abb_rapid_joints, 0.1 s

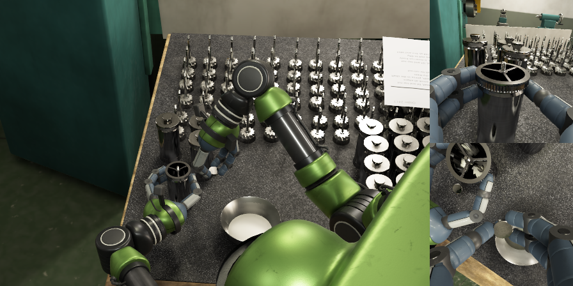R joints -3 27 99 45 -109 113, 618 -118 157, 14 4 -99, -1 -100 -4, 13, tips 0 -16 145, 12 13 146, -12 15 147. L joints -9 26 55 90 -82 -8, 694 -78 100, 63 -78 -2, -78 -63 0, 45, tips 0 31 145, 12 -32 146, -12 -30 146. Torso joints 580. Camera -161 511 1157, 57 -46 -68, -64 -77 -1
T_ROB_R: MoveAbsJ [-2.6,27.2,99.4,44.8,-108.6,112.6], vmax, fine, tool0;
T_ROB_R: g_MoveTo 12.7;
T_ROB_R: Set_thumb [0.0,-15.9,144.6];
T_ROB_R: Set_index [11.5,13.0,146.3];
T_ROB_R: Set_middle [-11.5,14.8,146.9];
T_ROB_L: MoveAbsJ [-8.8,26.2,54.6,90.3,-82.2,-8.3], vmax, fine, tool0;
T_ROB_L: g_MoveTo 45.1;
T_ROB_L: Set_thumb [0.0,30.9,144.9];
T_ROB_L: Set_index [11.5,-32.5,146.4];
T_ROB_L: Set_middle [-11.5,-30.2,145.8];
Set_torso [579.8];

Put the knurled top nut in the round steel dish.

T_ROB_R: MoveAbsJ [0.5,13.6,114.6,43.2,-102.1,115.5], vmax, fine, tool0;
T_ROB_R: g_MoveTo 0.4;
T_ROB_R: Set_thumb [0.0,-5.7,140.7];
T_ROB_R: Set_index [11.5,4.7,143.4];
T_ROB_R: Set_middle [-11.5,3.3,142.9];
T_ROB_L: MoveAbsJ [-10.4,29.4,49.9,91.0,-80.7,-10.1], vmax, fine, tool0;
T_ROB_L: g_MoveTo 30.2;
T_ROB_L: Set_thumb [0.0,5.3,137.4];
T_ROB_L: Set_index [11.5,-9.9,141.0];
T_ROB_L: Set_middle [-11.5,-7.8,139.0];
